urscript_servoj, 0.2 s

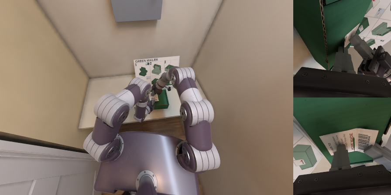R joints -13 55 19 69 -145 -40 66, 523 3 949, -4 37 -93, -99 -17 -2, 0. L joints -28 42 54 97 4 -77 -73, 453 -2 949, 82 -36 -43, 49 8 87, 0. Torso joints 827. Base. Camera 12 7 1690, 54 5 -84, 10 -100 0
servoj([-0.2295, 0.9632, 0.3245, 1.2052, -2.5318, -0.6981, 1.1432]) # right
rq_move(255) # right
servoj([-0.4860, 0.7308, 0.9384, 1.6932, 0.0649, -1.3435, -1.2752]) # left
rq_move(254) # left
set_torso([0.827])
set_base([0.000, 0.000, 0.0000])

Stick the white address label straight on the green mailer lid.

servoj([-0.2264, 1.0199, 0.2854, 1.1389, -2.5573, -0.7343, 1.1751]) # right
servoj([-0.4862, 0.7270, 0.9379, 1.6976, 0.0622, -1.3391, -1.2766]) # left
rq_move(255) # left
